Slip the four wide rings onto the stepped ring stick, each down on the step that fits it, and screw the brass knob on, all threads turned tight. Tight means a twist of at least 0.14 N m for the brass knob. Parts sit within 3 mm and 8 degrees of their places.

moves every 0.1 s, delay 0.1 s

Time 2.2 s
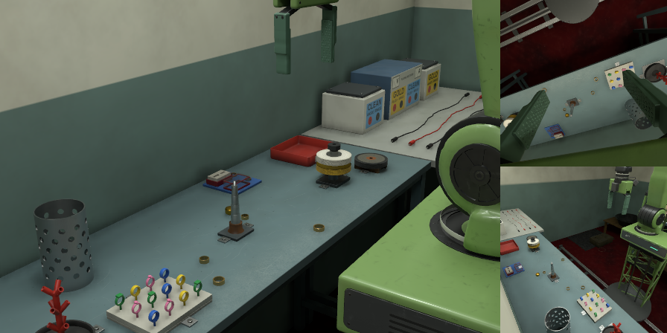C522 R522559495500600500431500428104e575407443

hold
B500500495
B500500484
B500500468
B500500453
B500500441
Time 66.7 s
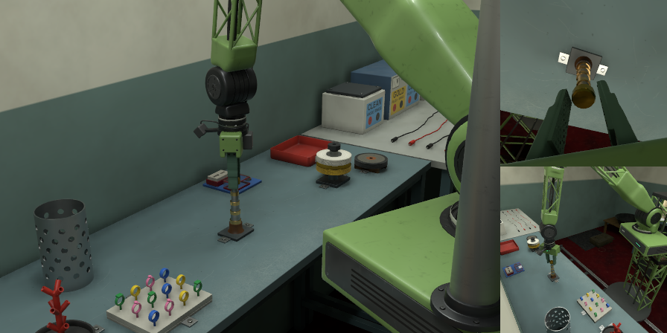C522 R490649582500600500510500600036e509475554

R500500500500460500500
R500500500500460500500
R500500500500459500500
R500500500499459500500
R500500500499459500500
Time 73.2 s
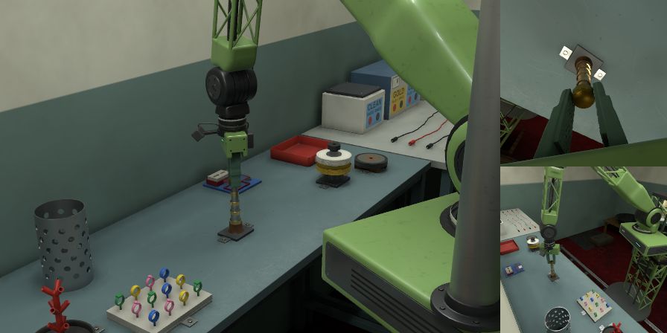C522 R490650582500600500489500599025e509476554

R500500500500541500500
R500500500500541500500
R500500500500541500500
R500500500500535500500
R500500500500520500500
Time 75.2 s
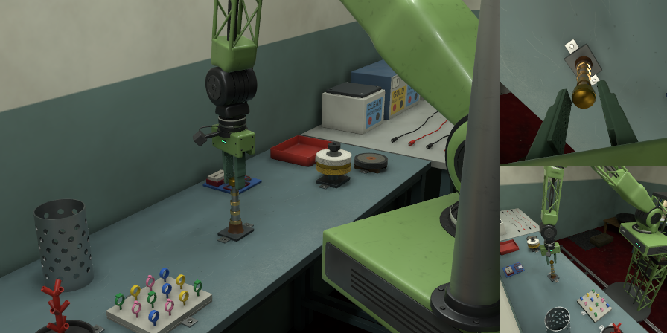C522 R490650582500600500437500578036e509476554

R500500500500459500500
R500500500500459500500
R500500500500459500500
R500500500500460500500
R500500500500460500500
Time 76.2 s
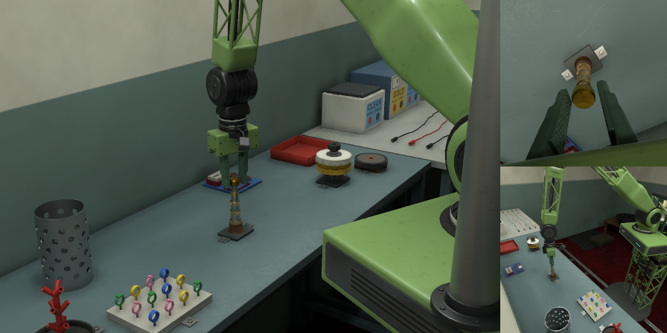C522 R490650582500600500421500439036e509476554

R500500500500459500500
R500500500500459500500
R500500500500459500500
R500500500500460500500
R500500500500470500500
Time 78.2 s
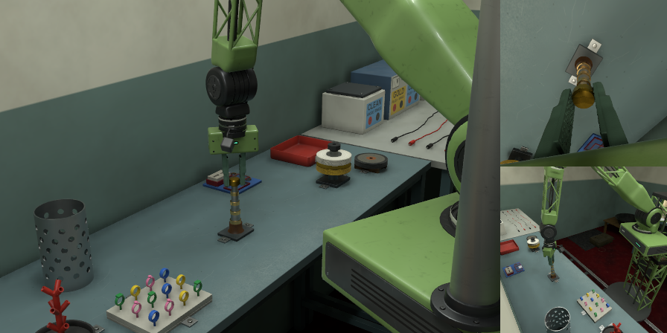C522 R490650582500600500401500488026e509476554

R500500500500541500500
R500500500500542500500
R500500500500542500500
R500500500500541500500
R500500500500541500500
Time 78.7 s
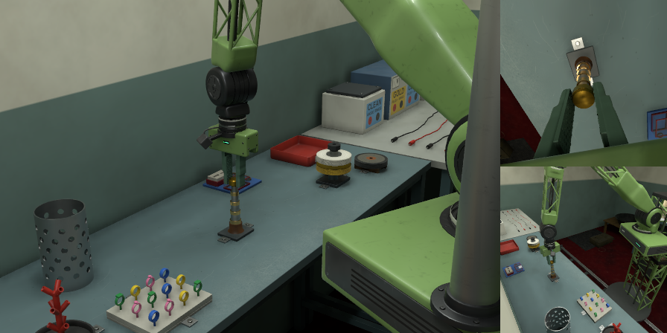C522 R490650582500600500421500561026e509476555

R500500500500542500500
R500500500500542500500
R500500500500542500500
R500500500500541500500
R500500500500541500500
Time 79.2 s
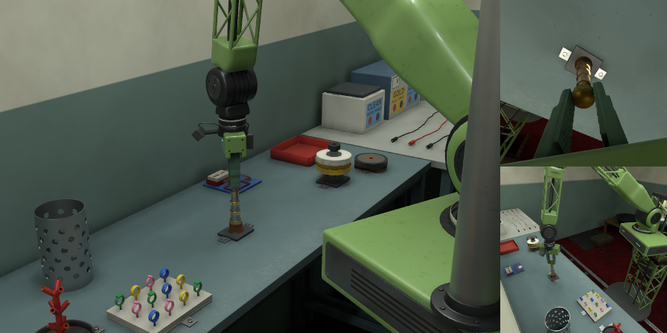C522 R490650582500600500495500600026e509476555

R500500500500537500500
R500500500500532500500
R500500500500526500500
R500500500500521500500
R500500500500514500500
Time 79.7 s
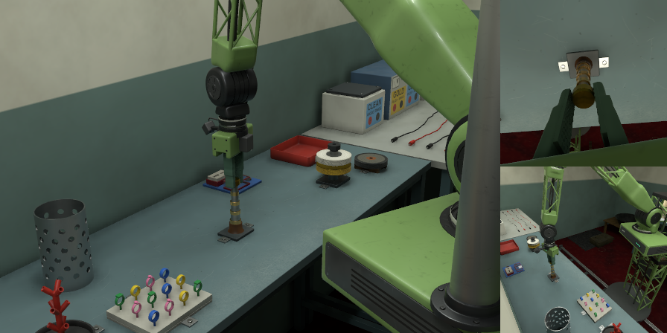C522 R490650582500600500551500586026e509476555

hold
hold
R500500500500501500517
hold
hold
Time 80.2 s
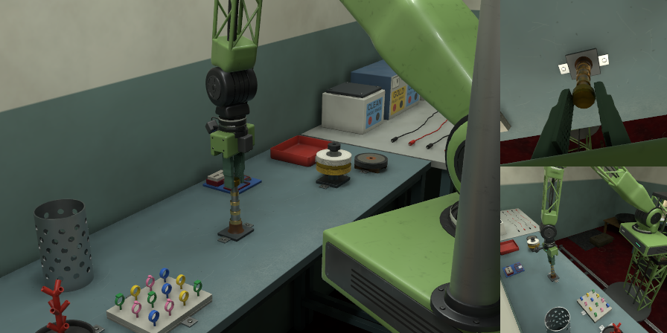C522 R490650582500600500558500582029e509476555

hold
hold
hold
R500490500500500500507
R501481499500500500514
R502475497503500502500
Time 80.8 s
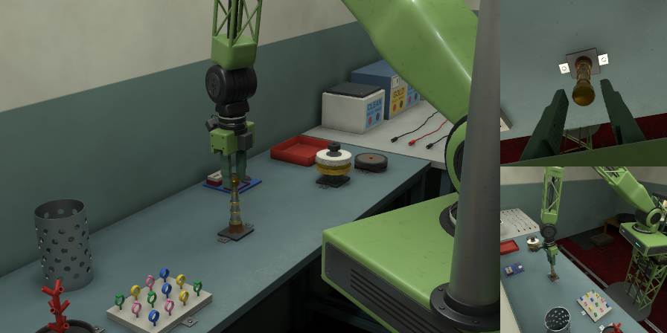C522 R490647582500600500558500581047e509475554

R503475496506500504512
R504477494509500507500
R505480493511500508504
R505483493511500508500
R505485493510500507500
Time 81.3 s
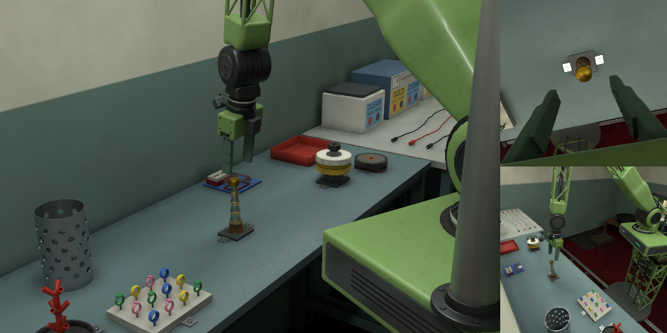C522 R492635579490598515559494581068e515462545

R504488495508500506500
R503493497506500504500
R500497499
R500499499501500500503
R500499500500500500500
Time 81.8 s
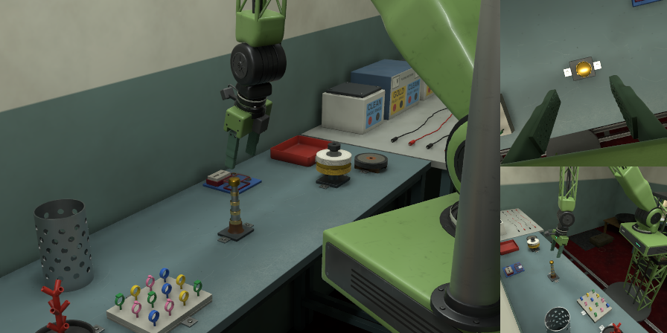C522 R493630577483595526559489580068e518457541

R500500500
hold
hold
hold
hold
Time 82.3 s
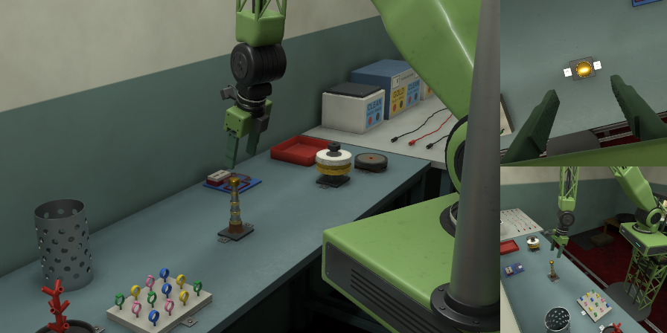C522 R493630577482595526559489580071e518457541

hold
hold
hold
hold
hold
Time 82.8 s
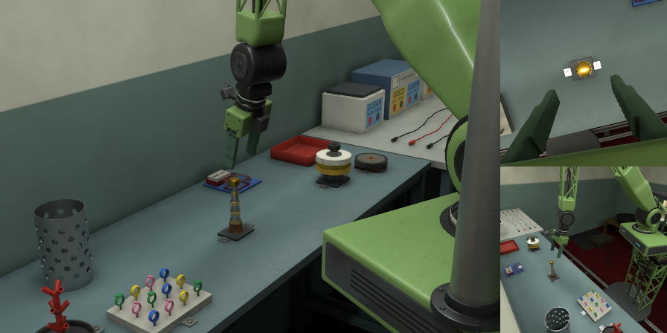C522 R493630577482595526559489580071e518457541

done
